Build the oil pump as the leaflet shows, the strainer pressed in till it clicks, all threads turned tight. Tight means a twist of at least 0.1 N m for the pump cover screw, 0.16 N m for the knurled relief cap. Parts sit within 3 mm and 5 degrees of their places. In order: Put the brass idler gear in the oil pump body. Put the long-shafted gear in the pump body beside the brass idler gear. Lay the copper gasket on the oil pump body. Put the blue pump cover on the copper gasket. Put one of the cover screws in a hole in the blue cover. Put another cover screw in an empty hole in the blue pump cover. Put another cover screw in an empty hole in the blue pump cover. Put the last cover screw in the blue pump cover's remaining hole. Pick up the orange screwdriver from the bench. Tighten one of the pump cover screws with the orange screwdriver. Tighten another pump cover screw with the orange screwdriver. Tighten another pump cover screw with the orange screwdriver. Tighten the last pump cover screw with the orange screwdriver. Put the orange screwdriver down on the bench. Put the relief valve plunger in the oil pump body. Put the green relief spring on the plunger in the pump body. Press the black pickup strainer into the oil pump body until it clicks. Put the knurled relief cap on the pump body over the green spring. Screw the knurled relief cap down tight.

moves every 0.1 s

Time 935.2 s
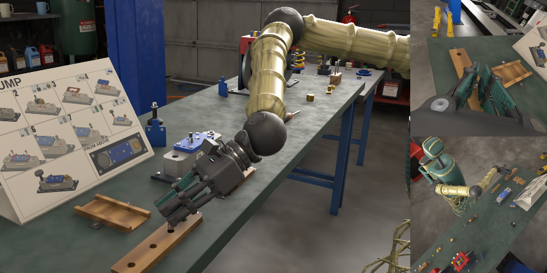C521 R483596411422553466460500592011e554528541

R503481515
R505480524500501499500
R506482532500503499500e509480527
R508487540500504500500
R509491546500504500500
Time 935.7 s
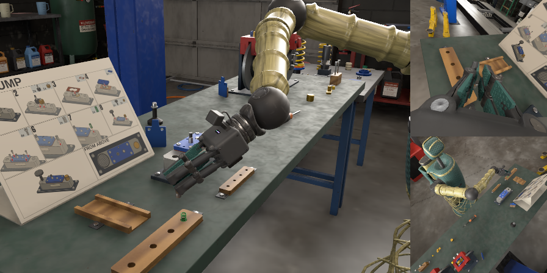C521 R487587427421553469464500593011e558520554

R509493550500505500500
R509493550500505500500
R510494550500505500500
R510494550500505500500
R510494550500505499500
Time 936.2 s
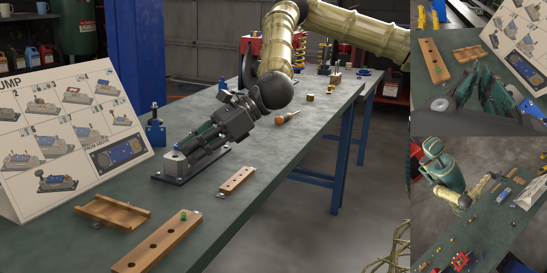C521 R492584454418552476472501596011e566516576

R510494550501505499500
R510493551501506500500
R510493551500506500500
R510494550500505500500
R509494550500505500500
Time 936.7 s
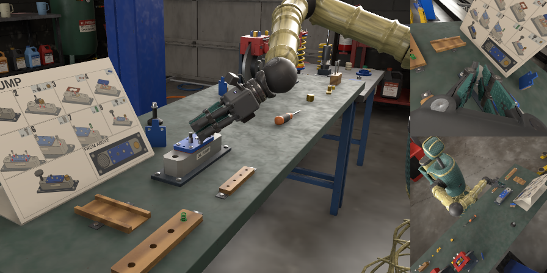C521 R497580481417553484481501598011e578512598

R509493550500505500500
R510493550501505499500
R510495548501505499500
R509497544500505500500
R507504536
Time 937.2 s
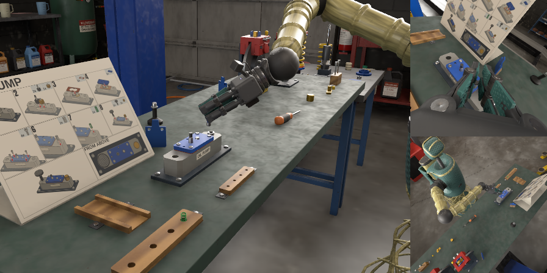C521 R502578507415553491490501599011e594511616

R505511528500502500500
R504516519
R503515512
R501509506
hold
